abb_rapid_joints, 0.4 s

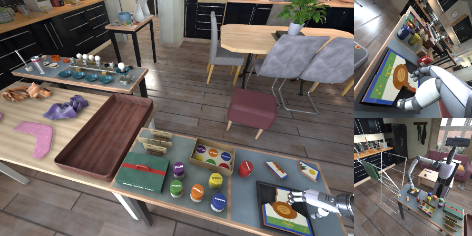R joints 129 52 3 90 2 -42 -114, 445 -298 907, 0 0 -100, 30 95 0, 57, tips 13 5 104, 20 74 105, 6 74 105, -8 34 55. Torso joints 837. Base. Camera 124 31 1511, 64 29 -71, 41 -91 0
MoveAbsJ [128.6,52.2,3.0,90.1,2.2,-42.1,-113.7], vmax, fine, tool0;
g_MoveTo 56.5;
Set_thumb [12.6,4.7,104.4];
Set_index [20.1,73.7,105.3];
Set_middle [5.7,73.9,105.4];
Set_ring [-8.5,33.6,55.1];
Set_torso [836.5];
Set_base [0.0,0.0,0.0];

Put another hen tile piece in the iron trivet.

MoveAbsJ [129.5,48.7,4.4,98.0,16.6,-12.5,-92.7], vmax, fine, tool0;
g_MoveTo 56.8;
Set_thumb [12.7,4.3,104.4];
Set_index [20.0,73.3,105.3];
Set_middle [5.6,73.7,105.4];
Set_ring [-8.5,33.6,54.7];
